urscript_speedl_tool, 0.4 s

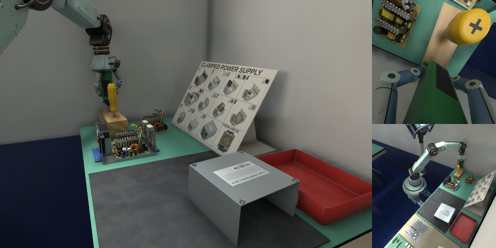R -307 190 947, 7 100 -3, -94 5 -35, 34, tips 0 -26 145, 4 26 140, -23 -6 142. Base. Camera 330, 0 31 95, 100 -1 0

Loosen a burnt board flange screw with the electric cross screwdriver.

speedl(in_tool([0.000, 0.000, 0.009, 0.00, 0.00, 0.00]), a=5)
rq_move(216)
set_thumb([-0.003, -0.074, 0.038])
set_index([0.035, 0.075, 0.035])
set_middle([-0.070, 0.022, 0.042])
set_base([0.000, 0.000, 0.000])
